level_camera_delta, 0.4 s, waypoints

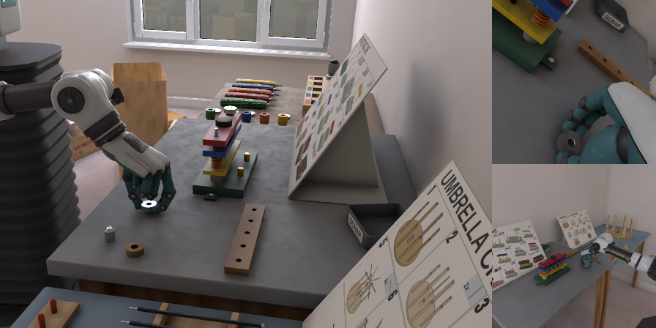R -161 415 770, 0 100 0, 99 1 -16, 20, tips 15 28 124, 24 63 125, 7 63 125, -10 42 56, -22 42 51. Base. Camera 1232, 1 40 92, 100 -3 0

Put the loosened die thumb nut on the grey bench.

R500500500500500500516t500492500i500509500m500510500r500500502l500499502 B500500500
